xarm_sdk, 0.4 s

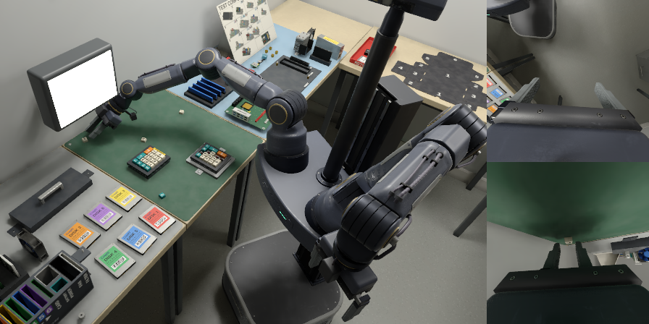R 660 -563 30, 77 12 -63, -15 99 0, 30. L 327 411 358, 0 0 -100, 0 100 0, 110. Base. Camera 707 624 1054, -37 -60 -71, -90 42 11
right.set_servo_cartesian([660.5, -563.4, 30.3, -179.8, 51.0, -171.1])
right.set_gripper_position(230)
left.set_servo_cartesian([326.8, 411.3, 357.5, -180.0, -0.1, -180.0])
left.set_gripper_position(850)
base.move(0.0, 0.0, 0.0)

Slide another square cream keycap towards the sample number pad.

right.set_servo_cartesian([686.7, -558.5, 29.1, -179.8, 51.1, -171.2])
left.set_servo_cartesian([326.8, 411.2, 357.5, -179.9, -0.1, -180.0])
